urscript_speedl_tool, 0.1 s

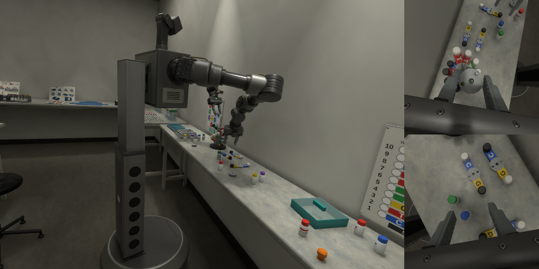R 208 333 1226, -5 91 40, 99 0 13, 58. L 136 188 1549, 26 84 -48, -88 0 -48, 41. Base. Camera 467, 2 24 97, 100 -9 0

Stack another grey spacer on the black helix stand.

speedl(in_tool([0.000, 0.000, 0.000, 0.00, 0.00, 0.00]), a=5) # right
rq_move(119) # right
speedl(in_tool([0.045, -0.033, 0.029, -0.05, 0.00, 0.07]), a=5) # left
rq_move(175) # left
set_base([0.000, 0.000, 0.00])
